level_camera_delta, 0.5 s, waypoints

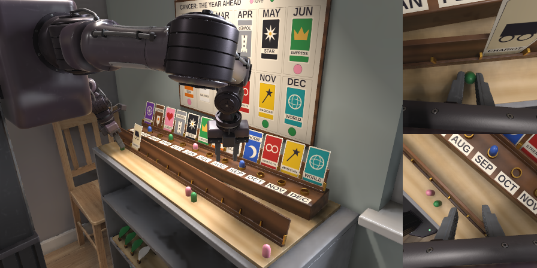R 65 373 789, 0 94 34, 100 0 0, 38. L -371 500 1207, 30 94 17, 50 0 -87, 17. Base. Camera 1428, -1 36 93, 100 2 0

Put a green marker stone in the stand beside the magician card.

R500500500 L518419489500503499483 B500500500
